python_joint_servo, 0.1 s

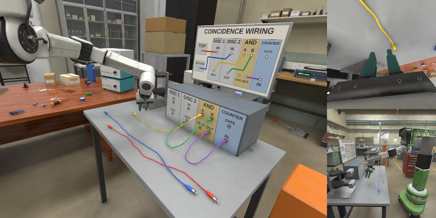R joints -38 85 108 85 -55 -78 -107, 905 53 72, 34 40 -85, -76 65 0, 28. Torso joints 505. Base. Camera 187 -531 457, 79 48 -39, 54 -84 5
arm.servo_j([-0.666, 1.486, 1.891, 1.482, -0.954, -1.362, -1.861])
arm.gripper.move(0.028)
torso.move(0.505)
base.move(0.000, 0.000, 0.000)

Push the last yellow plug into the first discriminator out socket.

arm.servo_j([-0.686, 1.464, 1.888, 1.398, -0.969, -1.388, -1.912])
